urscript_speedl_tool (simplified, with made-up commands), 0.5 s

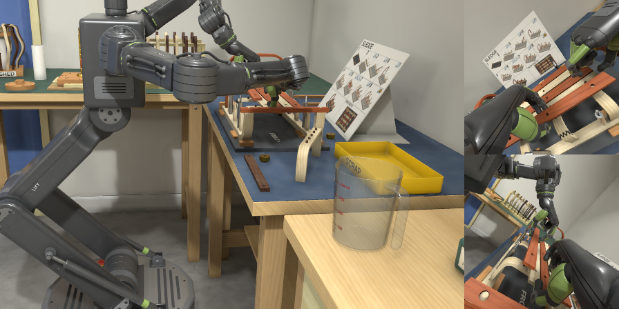R 113 301 1364, -8 86 50, -14 -50 85, 24, tips 16 19 106, 16 74 107, 6 43 74, -10 41 66, -21 39 59. L 59 282 1493, 5 100 1, -99 6 -16, 21, tips 15 -28 124, 24 -64 126, 6 -64 125, -10 -42 57, -22 -42 52. Base. Camera 1264, 1 33 95, 100 -4 0

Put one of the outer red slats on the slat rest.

right: speedl(in_tool([0.000, -0.004, 0.003, 0.00, 0.00, 0.00]), a=5)
right: rq_move(191)
right: set_thumb([0.000, 0.000, 0.000])
right: set_index([0.000, 0.000, 0.000])
right: set_middle([0.000, 0.000, 0.000])
right: set_ring([0.000, 0.000, 0.000])
right: set_little([0.000, 0.000, 0.000])
left: speedl(in_tool([0.015, -0.011, -0.041, 0.00, 0.01, 0.18]), a=5)
left: rq_move(238)
left: set_thumb([0.000, 0.000, 0.000])
left: set_index([0.000, 0.000, 0.000])
left: set_middle([0.000, 0.000, 0.000])
left: set_ring([0.000, 0.000, 0.000])
left: set_little([0.000, 0.000, 0.000])
set_base([0.000, 0.000, 0.000])
